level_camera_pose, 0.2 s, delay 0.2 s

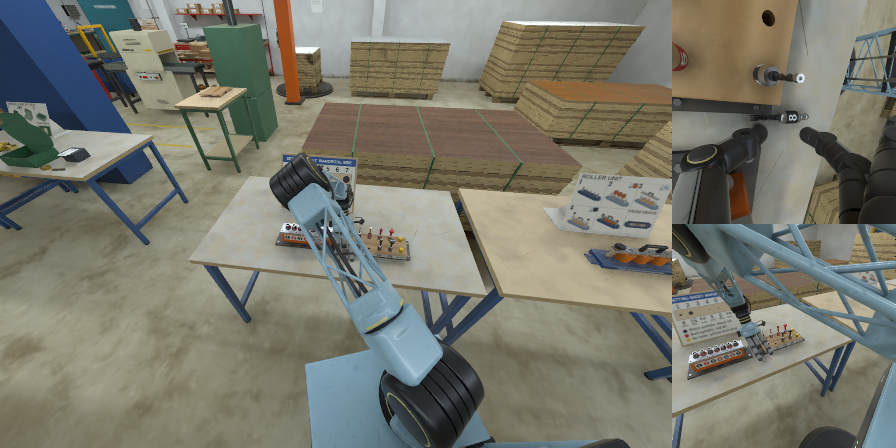R 40 862 684, 5 90 -42, 0 -42 -91, 40, tips 0 -33 176, 30 123 159, 0 30 178, -30 123 158. Camera 908, 0 71 71, 100 0 0
R510715421505590458500458409040t500500500i500500500m500500500r500500500

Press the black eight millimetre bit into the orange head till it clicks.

R509704420506590458500457409040i500503498r500502499
